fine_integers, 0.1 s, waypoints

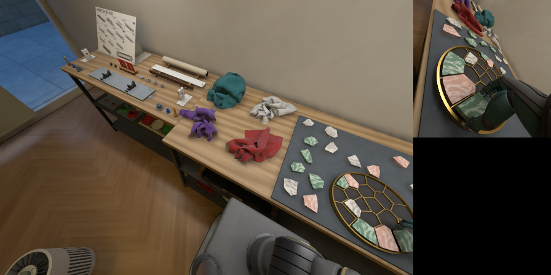R 338 -354 53, -2 -3 -100, 77 64 -3, 49, tips 13 7 105, 18 70 105, 3 68 105. Base. Camera 1 195 635, 49 29 -82, 51 -86 0
33774,-35410,5282,13400,28409,-592,4896,1306,729,10457,1789,6975,10507,302,6795,10496,0,0,0

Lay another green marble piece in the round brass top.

33829,-35279,4229,13416,28401,-609,3498,1206,1829,10357,1770,6391,10559,394,6466,10480,0,86,0
